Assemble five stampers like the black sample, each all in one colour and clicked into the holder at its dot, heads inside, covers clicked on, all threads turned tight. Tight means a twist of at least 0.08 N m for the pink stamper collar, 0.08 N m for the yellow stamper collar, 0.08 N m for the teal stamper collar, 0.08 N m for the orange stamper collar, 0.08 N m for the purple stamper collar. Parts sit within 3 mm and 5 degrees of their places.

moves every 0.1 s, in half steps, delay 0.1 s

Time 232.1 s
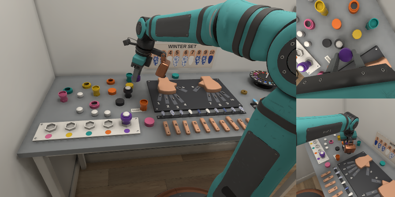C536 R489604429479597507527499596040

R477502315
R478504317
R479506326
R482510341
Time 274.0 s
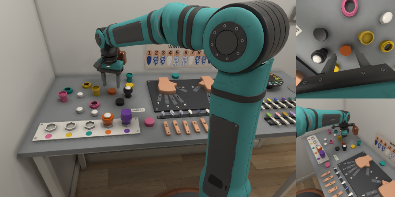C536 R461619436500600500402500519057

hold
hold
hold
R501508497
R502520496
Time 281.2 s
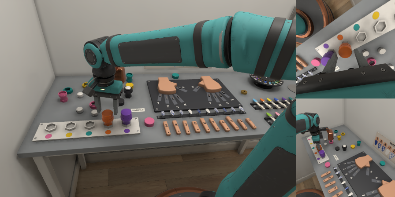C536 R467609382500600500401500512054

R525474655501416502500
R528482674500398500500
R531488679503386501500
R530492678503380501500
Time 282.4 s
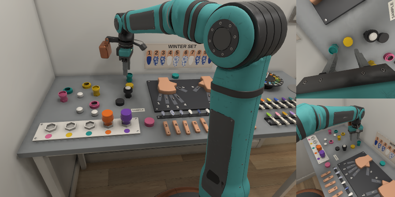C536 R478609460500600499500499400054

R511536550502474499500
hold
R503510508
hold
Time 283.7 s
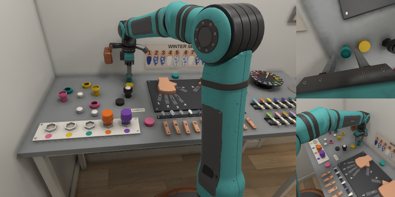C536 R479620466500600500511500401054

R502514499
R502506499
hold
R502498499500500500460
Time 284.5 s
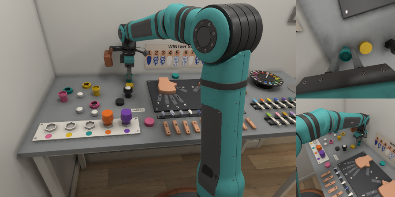C536 R479622466500600500511500401034

R502498499500500500490
R502498499500500500500
hold
hold
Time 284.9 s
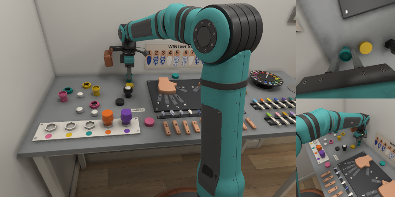C536 R479622466500600500511500401034

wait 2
R500470493
R498440485500504500500
R486408452500510500500
R475392416500516500500
R461398375500524500500
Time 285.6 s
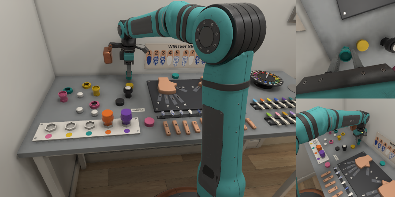C536 R479616465500600500509500400034

R452414350500528500500
R446438333500532500500
R443460325500534500500
R442476319498536501500
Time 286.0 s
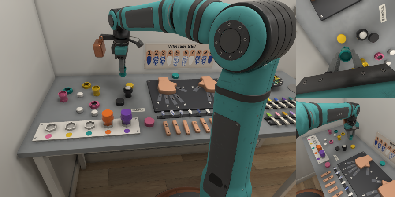C536 R471601441501600501493501400034

R441488317498536501500
R441498317498536501500
R441506317498536501500
R441516317498534501500
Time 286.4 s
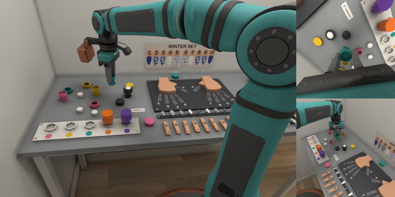C536 R462599414501600501475501403034

R442526319498532501500
R445544331498528501500
R452558350498524501500
R466566391498518501500
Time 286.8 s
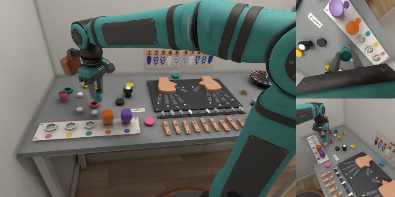C536 R453604387501600500459501409034

R479564430498512501500
R491546463
R496528483
R499510491501502502500
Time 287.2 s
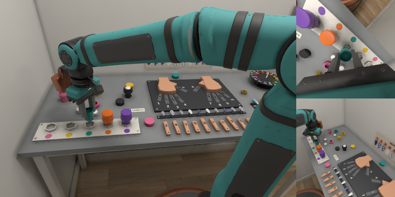C536 R449613376501600500453500412034

hold
R501498497
hold
R502498499
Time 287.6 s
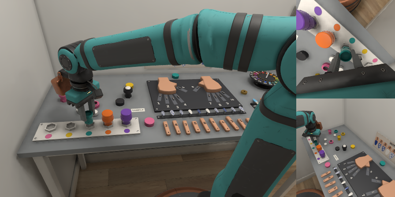C536 R449614375500600500452500412034

R502506499500496500500
R503516501500494500500
R502520499500494500500
R502522499
R502520499
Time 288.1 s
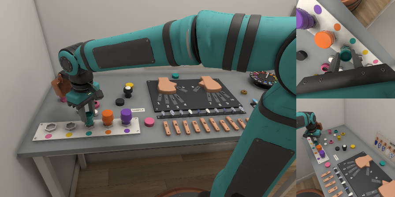C536 R449616375500600500454500411034

R502520499
R502522499
R502528499
R502534499
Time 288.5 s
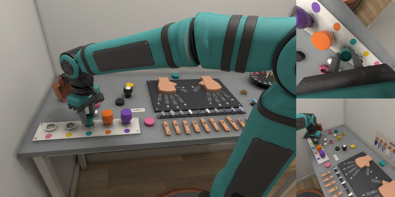C536 R449618375500600500455500411034

R502538499
hold
hold
hold
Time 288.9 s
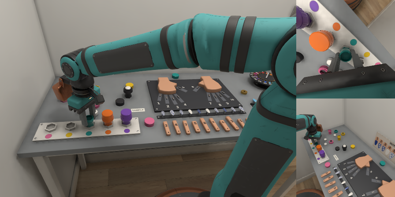C536 R449620375499600500455500411034

R502518499
R502508499
R502500499
R502494499
hold
R502492499
hold
hold
R502492499500500500511
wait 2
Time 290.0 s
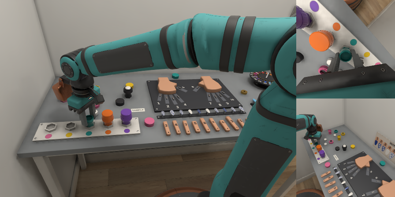C536 R449619375500600500455500411045

hold
R502494499
R502472499502502499500
R503446508500508500500
R502424541500532500500
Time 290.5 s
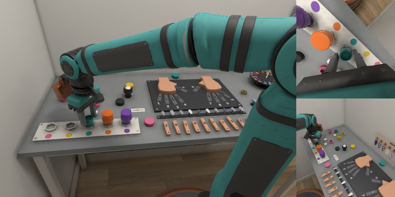C536 R449618376500600500455500411045

R503424579500560500500
R502472600500580500500
R502528600500582500500
R503564572502564499500
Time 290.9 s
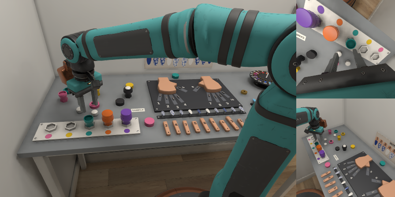C536 R449609385500600500435500424045

R502570541502542499500
R504550517
hold
hold
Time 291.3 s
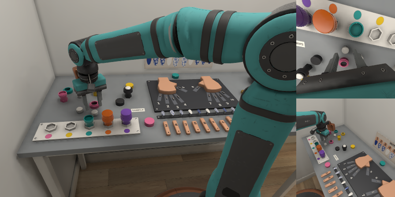C536 R449619394500600500416500446045

R502502499
hold
hold
R501508497
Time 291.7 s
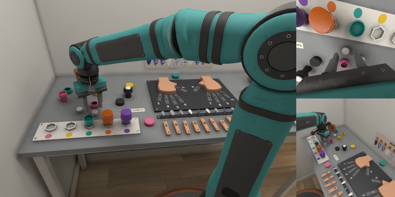C536 R449620394500600500415500447045

R502518499
R502526499
R502528499
R502524499
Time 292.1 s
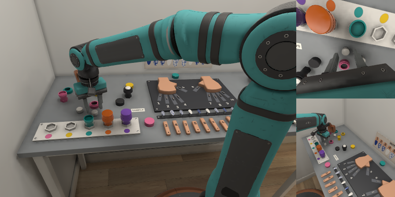C536 R449623394500600500415500447045

R501518497
hold
hold
hold
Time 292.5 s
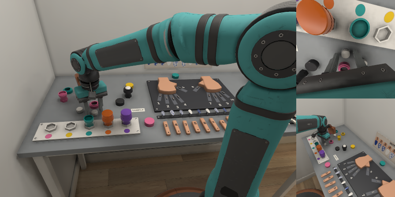C536 R449626394500600500416500447045

R502498499500500500476
hold
hold
hold
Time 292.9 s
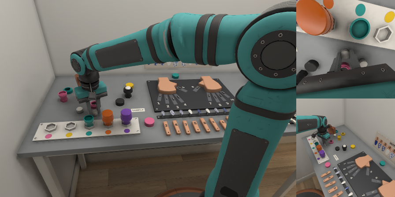C536 R449626394500600500416500447024

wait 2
R502474496
R502446492
R501410476
R500388452
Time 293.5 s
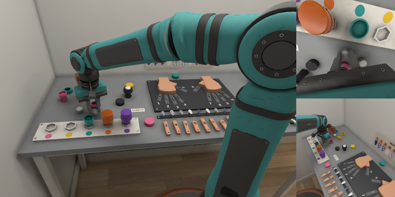C536 R449622394500600500415500447024

R499406420500498500500
R499436398
R499478406
R501504428
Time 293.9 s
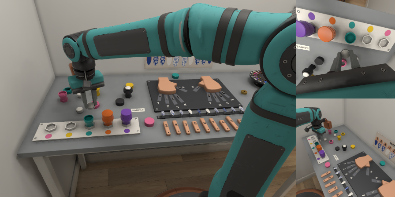C536 R449609385500600501416500446024

R502512458
hold
hold
hold
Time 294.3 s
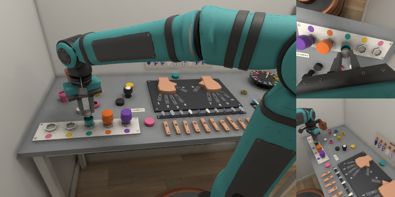C536 R449610376500600500416500446024

hold
R501506497
R501514497
R501520497
R501520497
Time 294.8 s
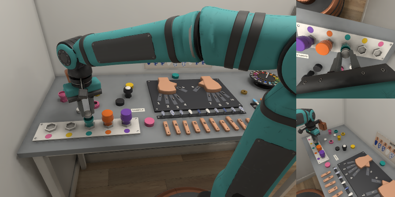C536 R449612375500600500416500446024

R501518497
R502516499
hold
R503506498
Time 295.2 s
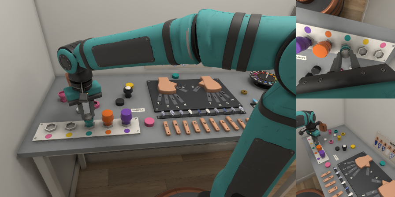C536 R449615375500600500416500446024

hold
hold
hold
R501498497500500500535
hold
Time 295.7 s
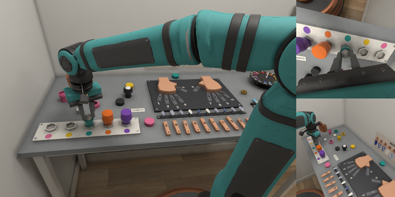C536 R449615375500600500416500446024

hold
R502498499
R503494501501498502500
R504476510501494502500
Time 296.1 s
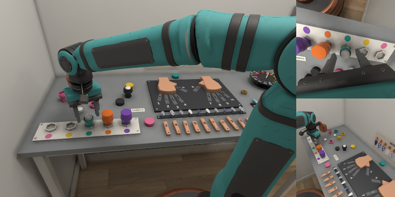C536 R449615375500600500416500446059

R506456525500484500500
R508446564500454500500
R505450604500422500500
R493462630500394500500
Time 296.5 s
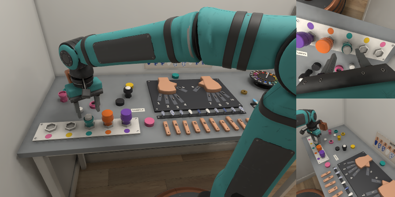C536 R449611379500600500421500439059

R477474638500378500500
R460484630500370500500
R444490621500366500500
R432496610501364502500
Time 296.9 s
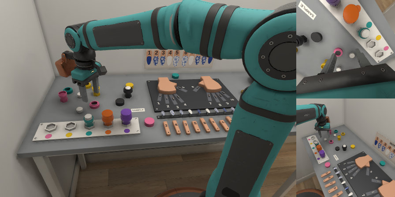C536 R446606399500600500468500405059

R421502600501364502500
R414508593501366502500
R406514586503366501500
R398522582503366501500
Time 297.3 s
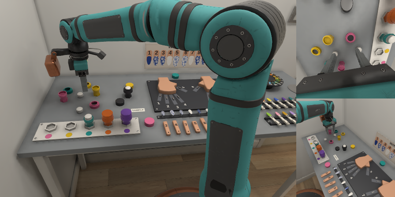C536 R435606415500600500539500408059

R390530577500366500500
R387540572500374500500
R390552565500388500500
R416558547501416502500
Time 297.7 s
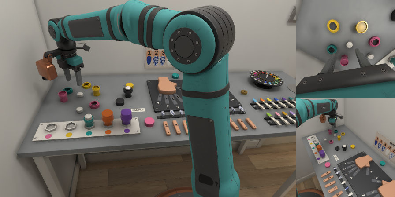C536 R416611429500600500593500462059

R447556529501446502500
R475540513501472502500
hold
hold
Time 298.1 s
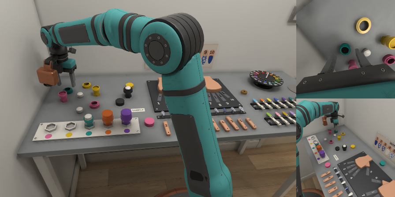C536 R407620434500600500600500492059

hold
hold
R502508496
R502520496
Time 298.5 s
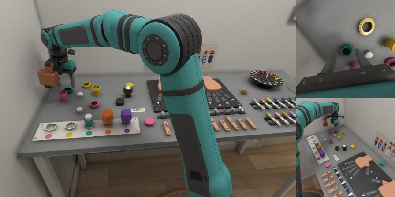C536 R407621434500600500600500493059

R502530496
R503532498
R503526498
R503518498
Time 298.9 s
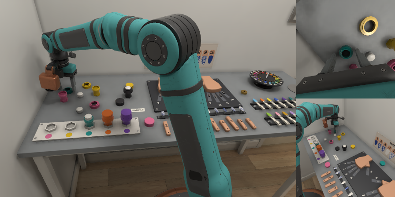C536 R407626434500600500600500493059

R502510499
hold
hold
R501498497500500500460
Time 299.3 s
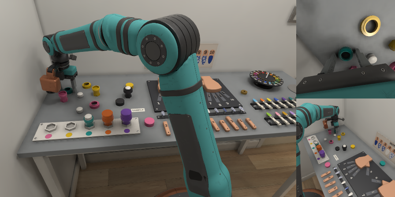C536 R407627434500600500600500493059

R501498497500500500460
R501498497500500500460
R502496499500500500490
R502496499500500500490
R502496499500500500490
hold
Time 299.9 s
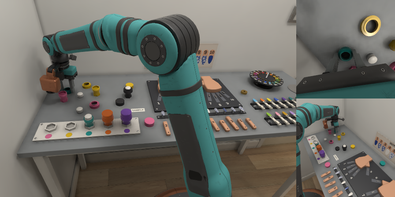C536 R407627434500600500600500493042

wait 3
R506470494500496500500
R510442486500492500500
R530410457500478500500
R553396423500462500500
R577400390500446500500
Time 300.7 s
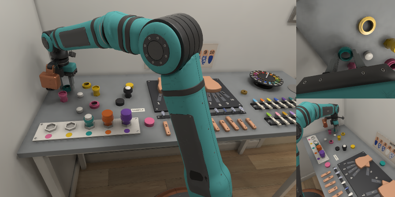C536 R408621433500600500600500497042

R595420366500436500500
R602446352500428500500
R608468346500424500500
R610484342500422500500
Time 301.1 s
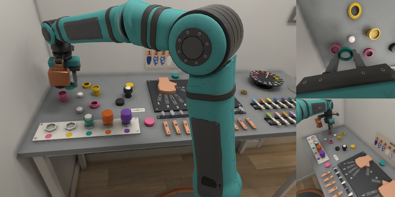C536 R421608415499600500596500527042

R612494341500426500500
R609500347499434498500
R599504358499444498500
R578510388499458498500
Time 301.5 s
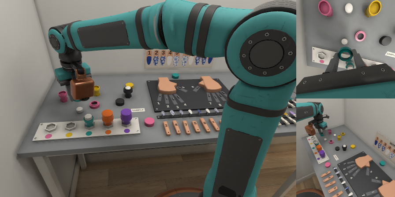C536 R438607391499600501578500563042

R555516420499472498500
R532514453
hold
R508502490
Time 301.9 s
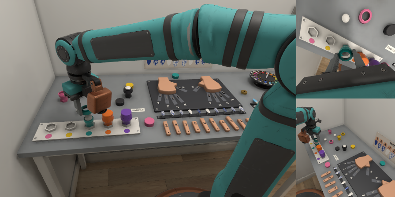C536 R448609376500600500564500576042

hold
hold
hold
R502508499
R502516499
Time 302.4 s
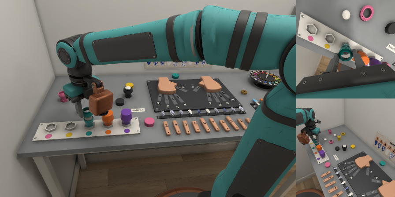C536 R449609375500600500564500577042

R502524499
R502524499
R502522499
R501518497
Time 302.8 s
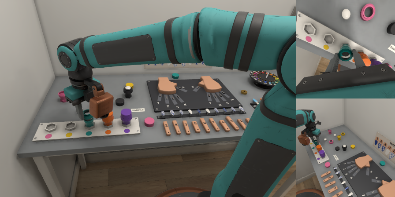C536 R449613375500600500564500577042

R501516497
R502512496500508500500
R503508498500544500500
R502502499501588502500
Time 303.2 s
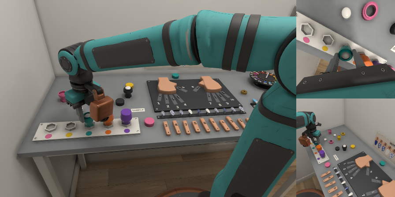C536 R449616375500600500566500575042

R502502499501624502500
R502502499501642502500
R502502499500648500500
R502502499500650500500
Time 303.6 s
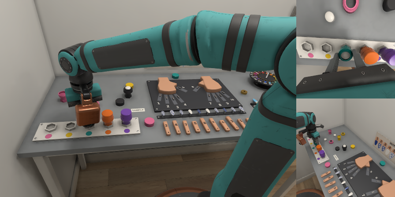C536 R449616375500600500597500524042

R502502499500652500500
R502502499501652502500
R502502499501652502500
R503502498501652502500
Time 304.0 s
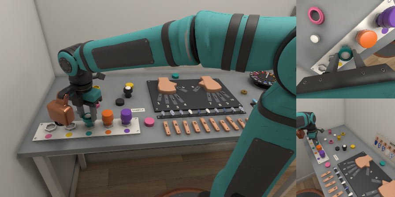C536 R449616375500600500585500447042

R503500498501652502500
R503500498501652502500
R503500498500652500500
R503500498500652500500
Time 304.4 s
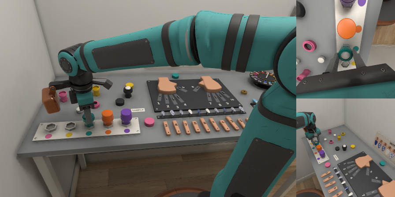C536 R449616375500600500521500402042

R503500498500652500500
R503500498500650500500
R503500498500650500500
R502500496500652500500
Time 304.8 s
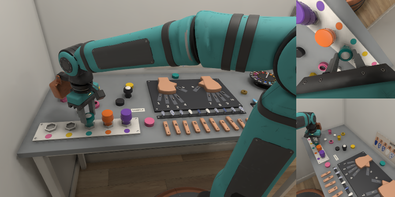C536 R449616375500600500444500417042

R502500496500652500500
R502500496500652500500
R502500496500652500500
R501500497500652500500
